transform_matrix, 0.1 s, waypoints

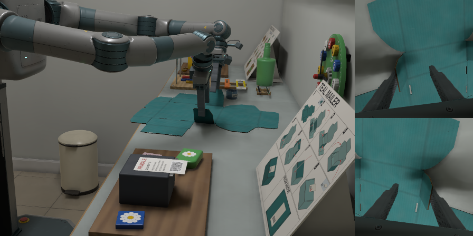R 739 70 906, 3 36 -93, -8 -93 -36, 72. L 759 311 907, -3 -37 -93, -8 -93 37, 72. Base. Camera 869 -1443 1332, -14 94 -30, 99 16 3
right matrix: 0.996 -0.081 0.027 0.739 -0.085 -0.928 0.362 0.070 -0.005 -0.363 -0.932 0.906; gripper: 0.072
left matrix: 0.996 -0.079 -0.032 0.759 -0.085 -0.927 -0.366 0.311 -0.001 0.367 -0.930 0.907; gripper: 0.072
base: 0.000 0.000 0.000

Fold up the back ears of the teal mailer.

right matrix: 0.996 -0.082 0.024 0.742 -0.086 -0.944 0.318 0.108 -0.003 -0.319 -0.948 0.900
left matrix: 0.996 -0.080 -0.029 0.757 -0.085 -0.943 -0.322 0.274 -0.002 0.323 -0.946 0.901
